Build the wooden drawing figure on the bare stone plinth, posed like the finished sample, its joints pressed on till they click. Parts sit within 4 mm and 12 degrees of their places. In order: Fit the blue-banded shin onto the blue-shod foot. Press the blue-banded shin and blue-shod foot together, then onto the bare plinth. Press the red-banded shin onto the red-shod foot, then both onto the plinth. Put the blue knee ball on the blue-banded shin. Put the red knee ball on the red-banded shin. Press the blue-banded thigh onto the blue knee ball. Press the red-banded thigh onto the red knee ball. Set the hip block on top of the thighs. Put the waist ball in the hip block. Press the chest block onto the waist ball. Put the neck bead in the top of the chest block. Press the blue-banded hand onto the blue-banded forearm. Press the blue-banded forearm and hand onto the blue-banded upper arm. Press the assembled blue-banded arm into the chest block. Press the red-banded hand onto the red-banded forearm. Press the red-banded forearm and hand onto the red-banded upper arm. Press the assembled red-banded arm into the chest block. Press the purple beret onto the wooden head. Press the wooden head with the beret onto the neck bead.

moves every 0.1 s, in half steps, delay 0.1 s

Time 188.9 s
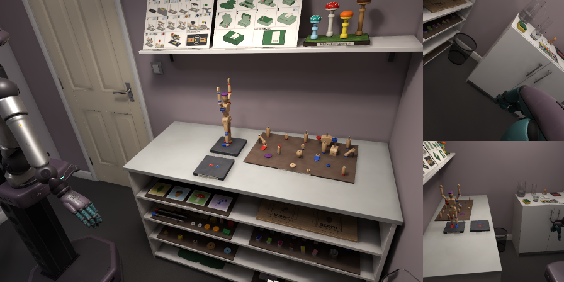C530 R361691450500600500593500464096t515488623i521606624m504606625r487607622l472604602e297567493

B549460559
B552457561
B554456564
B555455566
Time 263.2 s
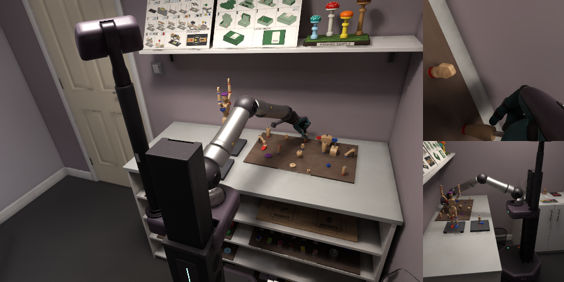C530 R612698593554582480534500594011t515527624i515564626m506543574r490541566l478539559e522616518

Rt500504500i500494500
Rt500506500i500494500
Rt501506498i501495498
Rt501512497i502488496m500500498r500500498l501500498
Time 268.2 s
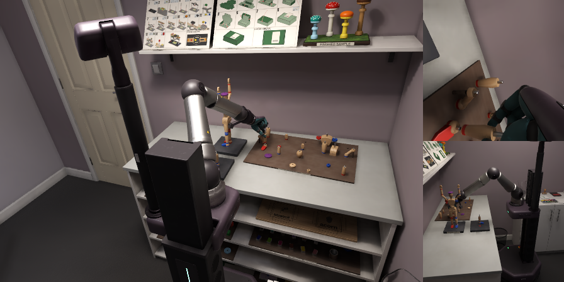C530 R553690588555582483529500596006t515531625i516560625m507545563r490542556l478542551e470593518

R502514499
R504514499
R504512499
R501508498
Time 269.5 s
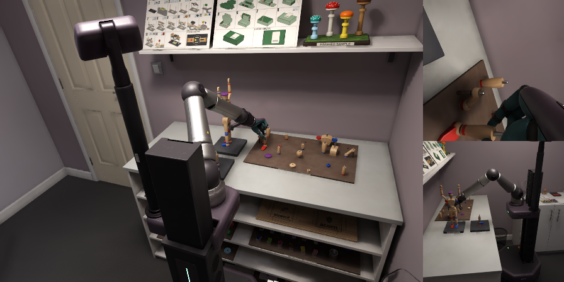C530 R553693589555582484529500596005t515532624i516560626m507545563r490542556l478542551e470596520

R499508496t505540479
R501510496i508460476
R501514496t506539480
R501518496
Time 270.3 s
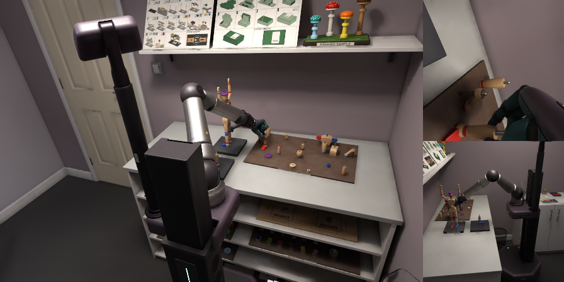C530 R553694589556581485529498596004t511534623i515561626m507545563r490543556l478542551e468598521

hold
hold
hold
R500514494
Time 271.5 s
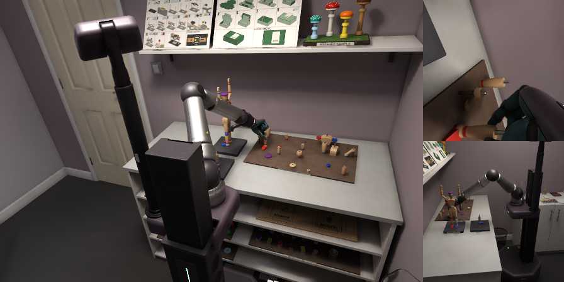C530 R553694588556582484529499596004t512534623i516561626m507545563r490543556l478542551e469597520

hold
R499488498t508535483i507462479
R497476497500498500500t509530487i506466483
R481468491504494501500t509526490i505470487
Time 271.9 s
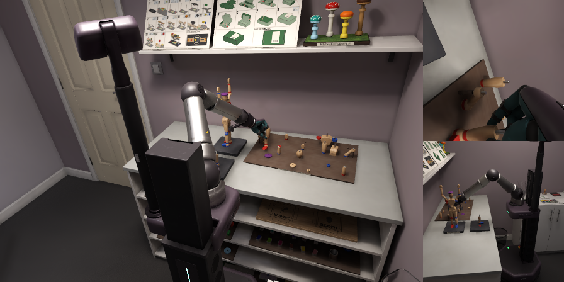C530 R553693589556582484529499596004t509534623i516561626m507545563r490543556l478542551e469596520

R459466481506490500500t508523491i504473488
R425468470512484499500t507522493i504475490
R395474460515478500500t507521493i504477491
R374480454516476499500t507520493i503478491
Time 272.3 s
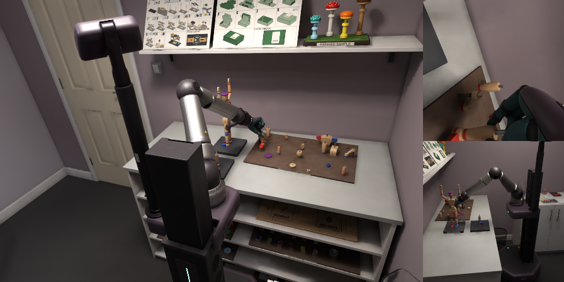C530 R545688585557582492522495597005t510533624i518561626m507545563r490543556l478542551e461591514

R364484450516476499500t506519494i501479492
R362488449515476500500i499480492
R361490451513478500500t506518494
R361490451511480501500i502481493
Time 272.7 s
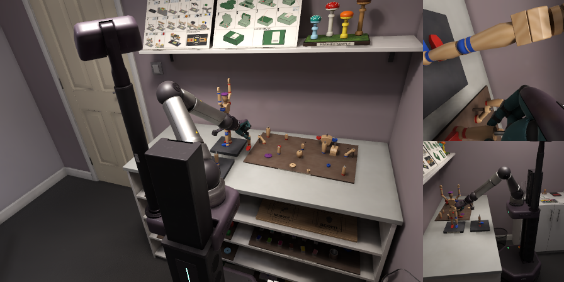C530 R524686579557582506509487599006t512532624i517561626m507545563r490543556l478542551e443589505

R360490449507482502500
R361488447504484501500
R361488447501486502500
R364488442498490501500t502518494
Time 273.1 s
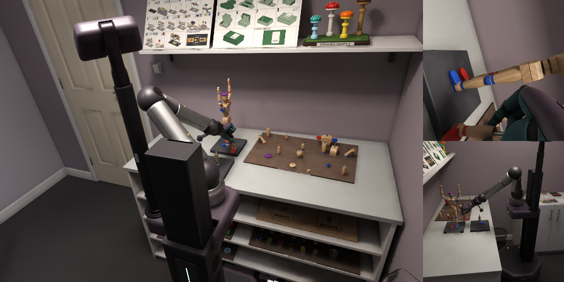C530 R500684570555582514500484599006t513532624i515561626m507545563r490543556l478542551e428588490

R367490439494494500500
R375494430487500500500
R386496425482504497500
R410500426480508497500
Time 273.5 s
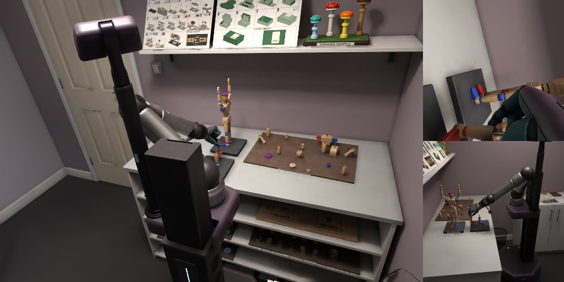C530 R483684561556582511498488599006t512532624i515561626m507545563r490543556l478542551e417588472

R437504433480510497500
R463508446482512497500
R481510462485510498500
R491506476
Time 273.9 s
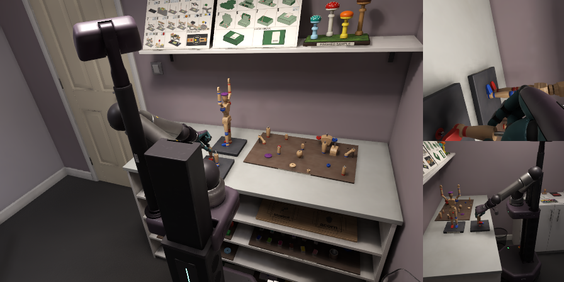C530 R475685551558582499504498600006t512532624i515561626m507545563r490543556l478542551e414589461

R497504488494504500500
R500500494t501518494
hold
hold
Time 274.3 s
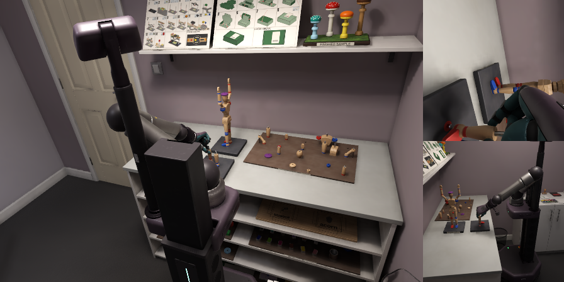C530 R475685550558582497505500600006t511532624i515561626m507545563r490543556l478542551e414589460

hold
hold
hold
Re507494502
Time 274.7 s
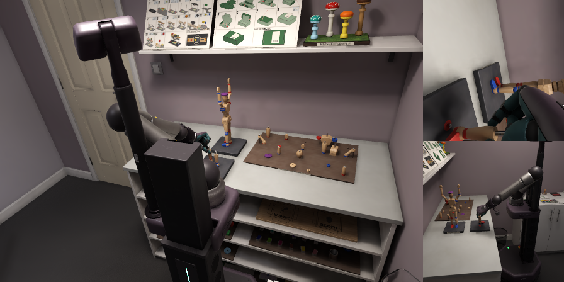C530 R475685550558582497505500600005t510532624i515561626m507545563r490543556l478542551e414589460

Re514486504
Re521480506
Re526476509
Re528474511
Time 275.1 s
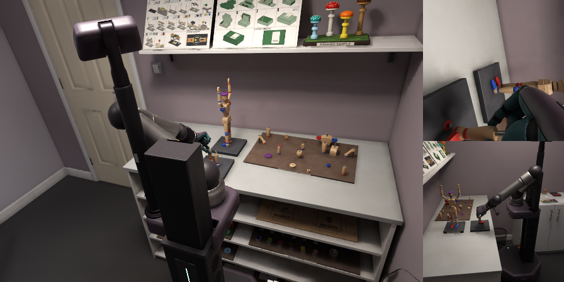C530 R475685550558582497505500600005t510532624i515561626m507545563r490543556l478542551e417586461

Re532472511
Re536472510
Re541470511
Re546468514
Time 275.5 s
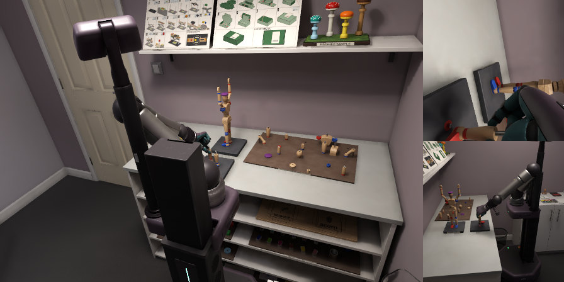C530 R475685550558582497506500600005t510532624i515561626m507545563r490543556l478542551e422582463

Re553464518
R502500499e560460520
Re569460523
Re572462525
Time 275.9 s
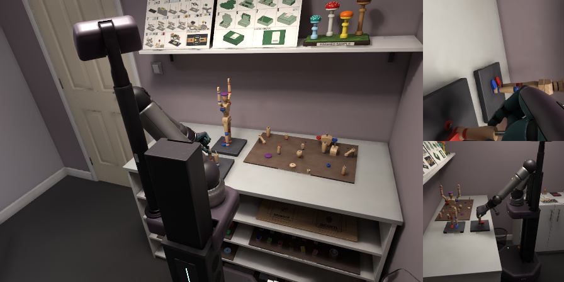C530 R475685550558582496506500600005t510532624i515561626m507545563r490543556l478542551e430577466

R500500500504504501500
R501504502509510504500e515494514
R499508502513516502500
R501510502514520504500
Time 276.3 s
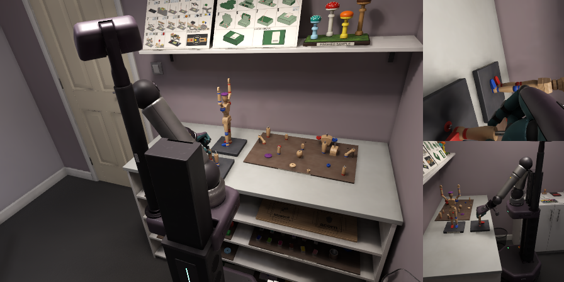C530 R475686550557582497509497600005t510532624i515561626m507545563r490543556l478542551e435574469

R500510500513518502500
R502508499511516503500
hold
hold
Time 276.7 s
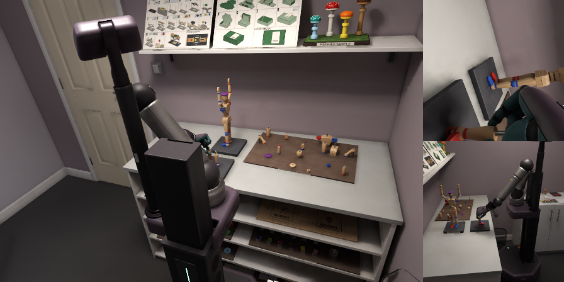C530 R475687551555583497518491598005t510532624i515561626m507545563r490543556l478542551e430577469

hold
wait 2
R499502498502500501500
R497506497505500503500
R499508496
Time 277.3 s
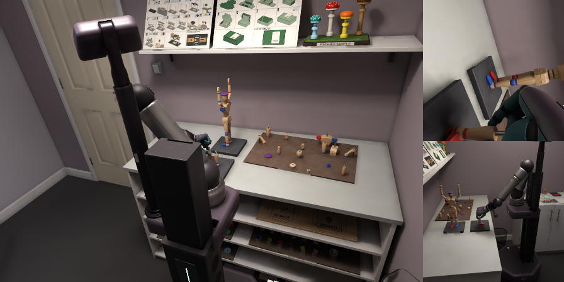C530 R475688551555584498519490598005t510532624i515561626m507545563r490543556l478542551e429578469

R501510498
R504510499
R504510499
R502506499
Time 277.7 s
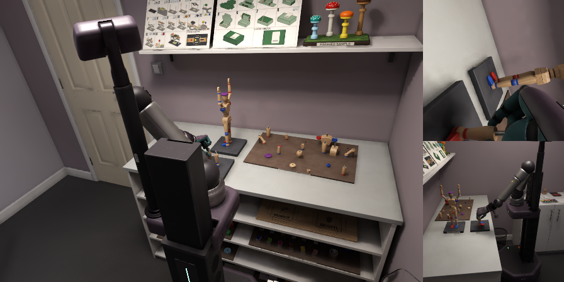C530 R475689551554584499519489598005t510532624i515561626m507545563r490543556l478542551e426580469

hold
hold
hold
R501502498t505528489i505472487l500500501
R501504498500498500500t508539480i508461478
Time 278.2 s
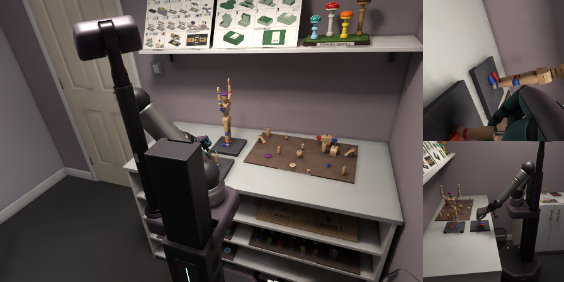C530 R475690551554584499519489598005t510532624i515561626m507545563r490543556l478542551e426580470

Rt508540480i508460477
Rt509540479l501500500
Ri507460476l501500499
hold
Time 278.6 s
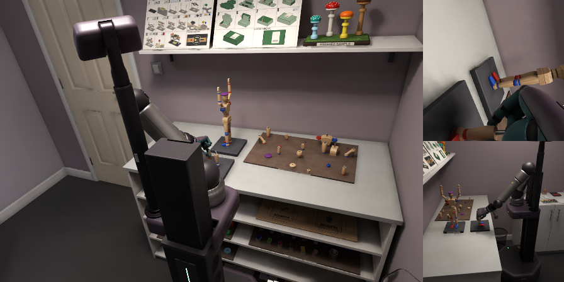C530 R475690551554584500518489598004t509534623i516561626m507545563r490543556l478542552e424581470

hold
R501500496502504499500
R501500496504508501500
R501500496504510501500
R503500495504510501500
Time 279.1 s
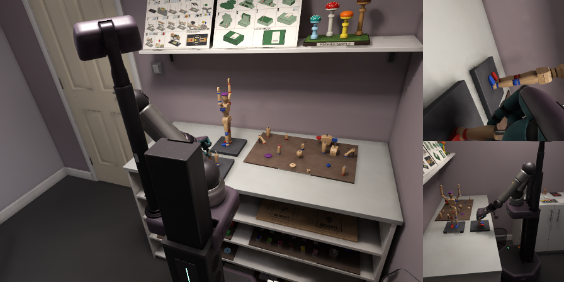C530 R475690551554584500521487597004t509534623i517561626m507545563r490543556l478542551e424582469

R503502495
R503504495
R501508496500502500500
R501512496
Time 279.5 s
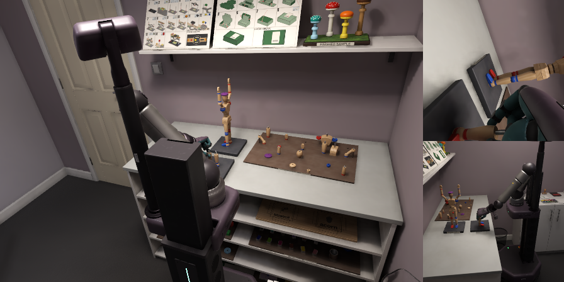C530 R475691550554584499524486596004t508534623i516561626m507545563r490543556l478542551e423582469

R501514496t511539480
R503516495
R503518495
R503518495
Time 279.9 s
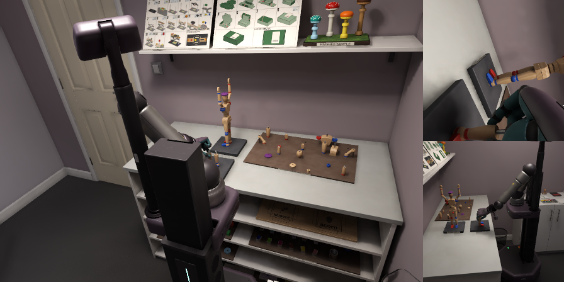C530 R475691550554584500524485596003t508535623i516562626m507545563r490543556l478542551e422583470

hold
hold
hold
R505510496t513536482i508457476
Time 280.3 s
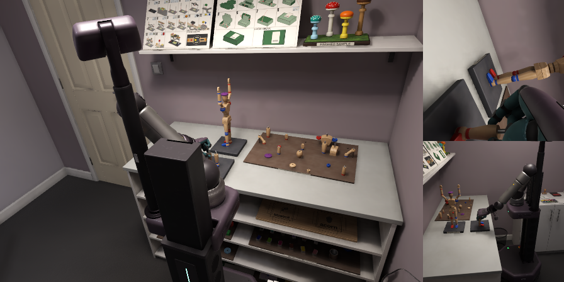C530 R474692550554584500524485596002t506536622i516563626m507545563r490543556l478542551e421584470

R506504498t510528488i506466484
R506498498t504510497i502487496
R504496499t500499500i500501500
R504496499t500498500i500503500
R504496499t500496500i500505500
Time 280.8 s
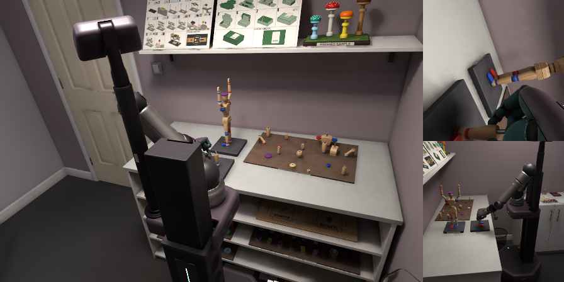C530 R474691550554584499524486596006t506534623i516565626m507545563r490543556l478542551e423583470

Rt504490501i499508499m500498503r500498503l500498504
Rt507490501i499505499m500498507r500497504l500499503
Rt506494501i499501499m500499509r500498506l501498506
R502498499t504499501l500500503
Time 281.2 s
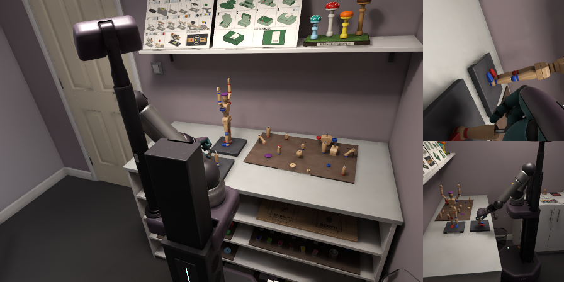C530 R475691550554584499524486596018t512524624i515571625m507543570r490540560l478540555e423582470

R505488496m500500502l500500503
R513478494500502500500t502501500m500500502r500500502l500500502
R529466485500506500500r500500502
R548458478499510498500t501500500r500500502
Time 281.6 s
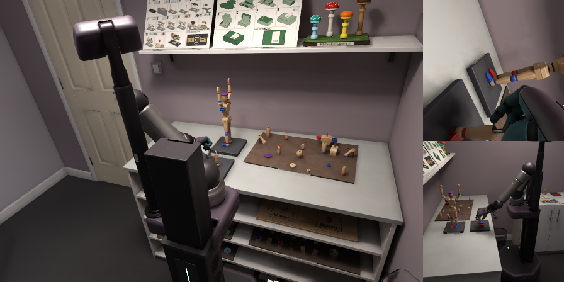C530 R476689550554584499524486596016t514525624i515570625m507543573r490540563l478540558e426580469

R578458469499516496500r500500502l501500501
R605460461499520496500t500499500m500501501
R629470458498524494500t500499500
R642480458499528496500l500499501
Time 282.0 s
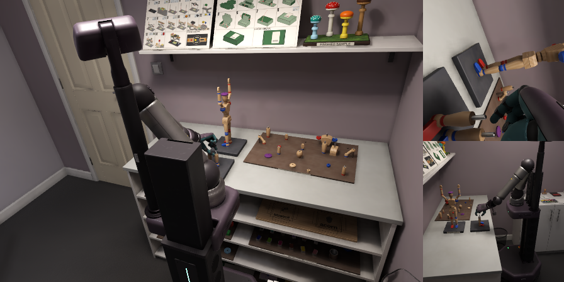C530 R487683546555583494532486594017t515524624i515570625m507543574r490540566l479540559e433575468

R649490461496530495500
R650496464497530497500
R651502468495530497500e514522583
R652506472495530497500e518530597
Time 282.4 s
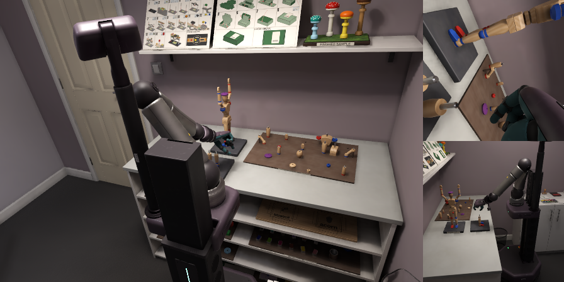C530 R512681540555582483547487587018t515524624i515570625m507544574r490540566l478539560e434577476

R653510476496530499500e530536608
R654512478496528499500e541540613
R655514482498528499500e560538614
R653516482496528499500e582534609
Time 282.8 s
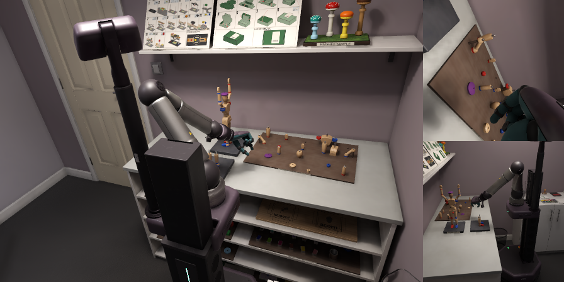C530 R532683537552581474558489581018t515524624i515570625m507544574r490540566l478539560e440582493

R654518484496528501500e604526599
R654520486496528501500e623520585
R655522488497528503500e640518572
R655524488499530502500e650516556
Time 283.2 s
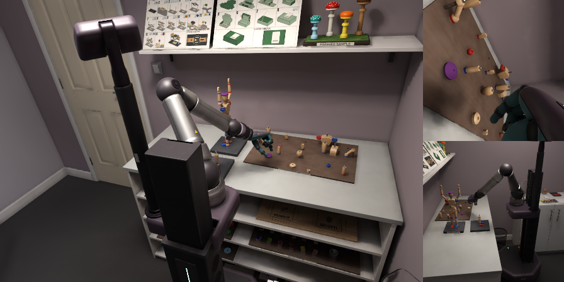C530 R555686535547581464569491571018t515524624i515570625m507544574r490540566l478539560e456585507

R655524488499530502500
R655526488499530502500
R655526488497528505500
R655528488497528505500
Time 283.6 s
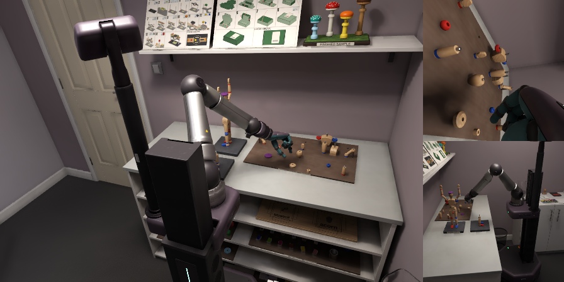C530 R580690534539581455581493558018t515524624i515570625m507544574r490540566l478539560e480588514

R655530488498528507500
R655530488500528506500
R650534487500528506500
R644536485500526506500
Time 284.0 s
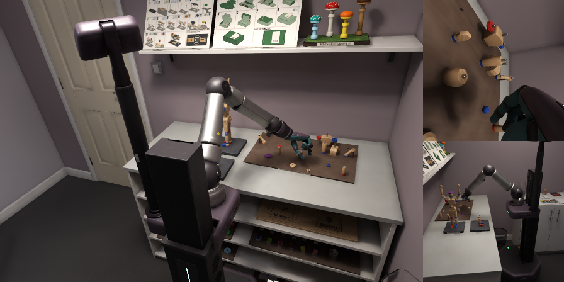C530 R603695534529581449589497546018t515524624i515570625m507544574r490540566l478539560e504595515

R623536485502524506500
R598534486501518504500
R568530489501512504500
R541524492501508502500
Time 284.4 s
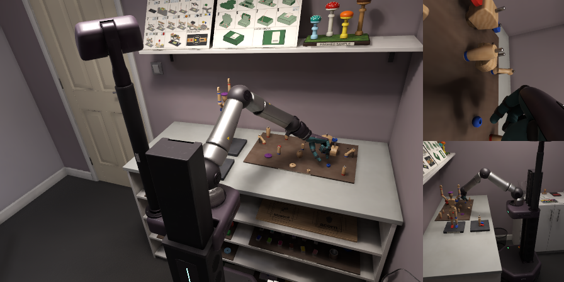C530 R619700532521582446593500536018t515524624i515570625m507544574r490540566l478539560e520605513

R522516496
hold
hold
hold
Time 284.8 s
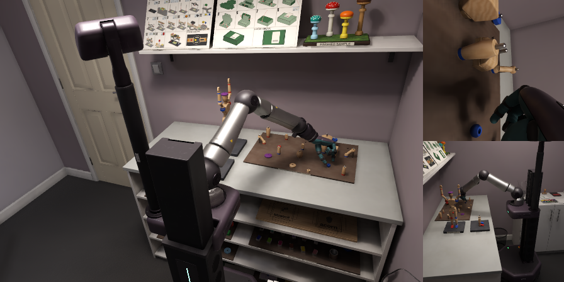C530 R623703532519582446594500534018t515524624i515570625m507544574r490540566l478539560e523608513

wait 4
R498498499
hold
hold
R498510499
R498522499
R496530499
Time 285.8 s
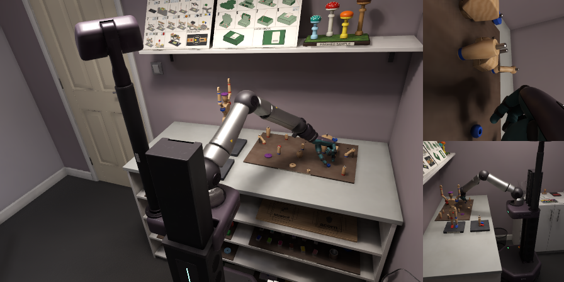C530 R623703532519582446594500534018t515524624i515570625m507544574r490540566l478539560e523609514

R496530499
hold
R498512499
hold
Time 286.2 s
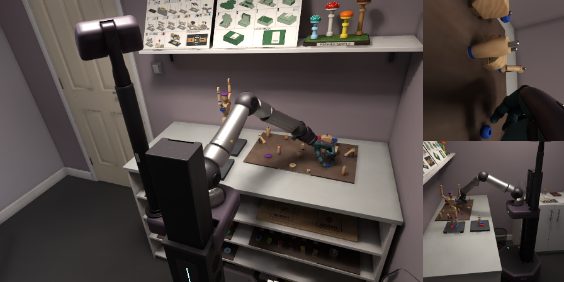C530 R622708532519582446594500534018t515524624i515570625m507544574r490540566l478539560e523611515

hold
hold
Rt500505500i500496500
hold
Ri500496500
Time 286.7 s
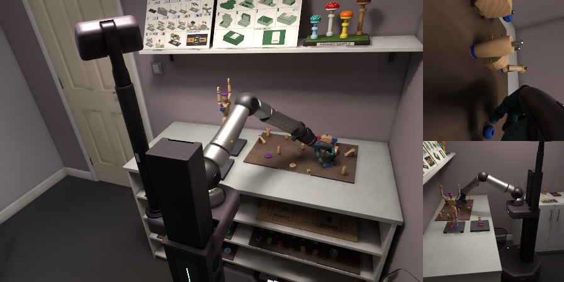C530 R622708532519582446594500534011t515528624i515566625m507544574r490540566l478539560e523612515

Rt500504500i500496500
Rt500504500i500496500
Ri500496500
Rt500504500i500496500
Rt500499500i500499500
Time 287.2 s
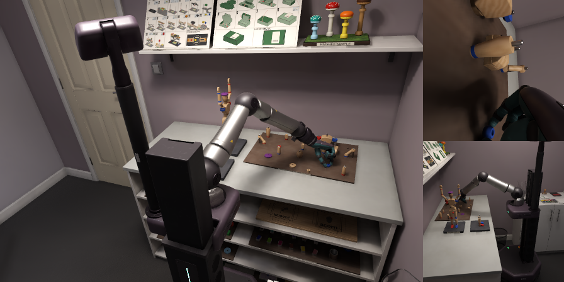C530 R622708532519582446594500534007t515531624i515563625m507544574r490540566l478539560e523612515

Rt501504499i501496499m499500499l501500499
Rt501508497i501492497m500500497r500500497l501500497
Rt501510497i501491497
Rt501510497m500500497r500500497l501500497
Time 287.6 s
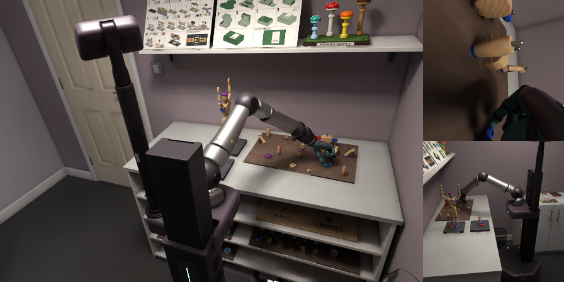C530 R622708532519582446594500534005t515532624i515561625m507544572r490540564l479539557e523612515

Rm500500497r500500497l501501497
Rm500500497
Rm500500497r500500497l500500498
Rm500500497r500501497l500500498
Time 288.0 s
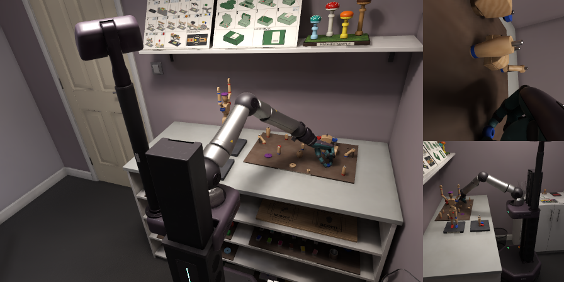C530 R622708532519582446594500534005t515533624i515561625m507544567r490540559l479539553e523612515

hold
R499496498m500500497r500501498l500501498
R499488498
R496476499m500500497r500501498
R479464500e485466490
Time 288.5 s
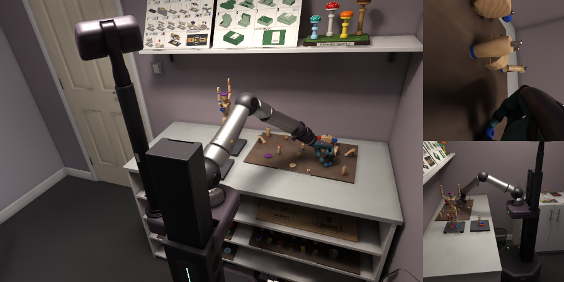C530 R622707532519582446594500534005t515533624i515561625m507544564r490541557l479540552e523611515

R457452502500498500500m500501498l500501499
R422448504r499501499
R392444507500496500500
R367448510500496500500
